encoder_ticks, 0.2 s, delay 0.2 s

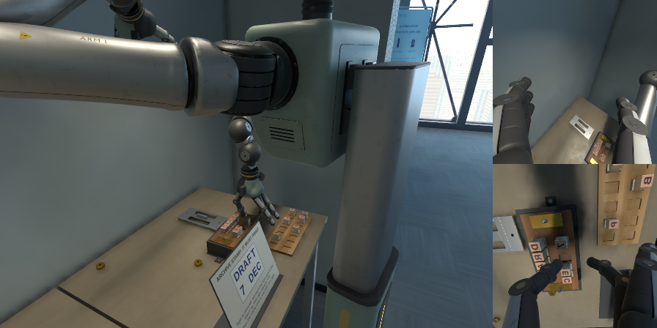R joints 79 14 -119 122 -66 -26 3, 293 -50 895, 1 2 -100, -98 -19 -1, 37, tips 0 -28 145, 23 97 134, 0 27 146, -23 98 133. L joints 100 68 -50 137 -66 4 -141, 491 138 1457, 67 -60 -42, -67 -74 0, 126, tips 0 76 145, 23 -74 147, 0 -74 147, -23 -74 147. Torso joints 873. Base. Camera -237 598 1423, 59 -71 -37, -77 -63 -3
2951,2212,693,3435,1293,1750,2087,37,0,-28,145,23,97,134,0,27,146,-23,98,133,3189,2827,1485,3602,1302,2092,441,126,0,76,145,23,-74,147,0,-74,147,-23,-74,147,873,0,0,2048

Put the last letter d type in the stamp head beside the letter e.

2949,2398,620,3564,1329,1658,1999,37,0,-28,145,23,102,130,0,27,146,-23,103,130,3189,2828,1485,3601,1302,2093,440,126,0,76,145,23,-74,147,0,-74,147,-23,-74,147,873,0,0,2048
